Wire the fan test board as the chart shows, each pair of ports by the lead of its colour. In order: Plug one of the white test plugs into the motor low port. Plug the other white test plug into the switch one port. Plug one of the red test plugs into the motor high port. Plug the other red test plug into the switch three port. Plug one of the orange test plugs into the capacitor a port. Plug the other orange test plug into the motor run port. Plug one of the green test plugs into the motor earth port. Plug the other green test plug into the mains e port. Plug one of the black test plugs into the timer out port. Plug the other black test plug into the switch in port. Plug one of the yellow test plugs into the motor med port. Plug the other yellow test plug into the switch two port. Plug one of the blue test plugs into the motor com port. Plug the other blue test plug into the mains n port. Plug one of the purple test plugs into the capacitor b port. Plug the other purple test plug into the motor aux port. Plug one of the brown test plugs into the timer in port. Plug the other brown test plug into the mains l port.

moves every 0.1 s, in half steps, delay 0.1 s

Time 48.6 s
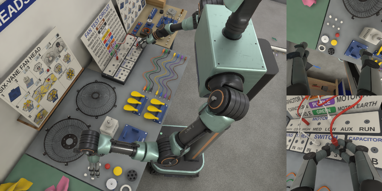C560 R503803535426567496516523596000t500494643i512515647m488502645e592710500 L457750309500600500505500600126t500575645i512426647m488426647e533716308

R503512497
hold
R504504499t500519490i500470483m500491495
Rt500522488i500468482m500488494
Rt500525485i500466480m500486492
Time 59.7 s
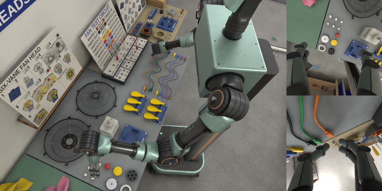C560 R549806540527566570425469558022t500479646i512519647m488519647e597720483 L457750309500600500505500600126t500575645i512426647m488426647e533716308

R507458494
R505470497
R503484497
hold
hold
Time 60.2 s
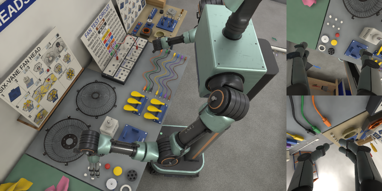C560 R550798539527566570425469558022t500479646i512519647m488519647e600717486 L457750309500600500505500600126t500575645i512426647m488426647e533716308

hold
R502516500500494500500t500501500i500499500m500499500
R500534500502490500500
R500544500502484501500
R500546500500482502500
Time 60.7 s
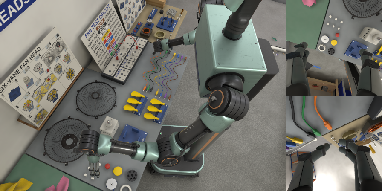C560 R549804539522565573421469553021t500480646i512518647m488518647e599719483 L457750309500600500505500600126t500575645i512426647m488426647e533716308

R502546500500486500500
R500546500500490500500t500505500i500495500m500495500
R500538500t500506500
R500526500t500506500i500494500m500494500
R501512498t500506500i500494500m500494500
